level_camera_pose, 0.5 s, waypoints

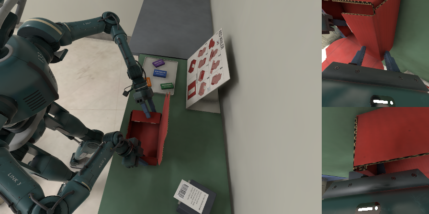R 1 842 336, 58 81 -6, 8 1 100, 9. L 18 786 558, 41 64 -65, 42 49 76, 54. Base. Camera 867, 7 79 61, 100 -8 0
R500710334558581494508501600009 L505696390541564435542549576054 B500500500

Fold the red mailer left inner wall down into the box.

R500712334559581494508502600008 L503699389548573452533535587043
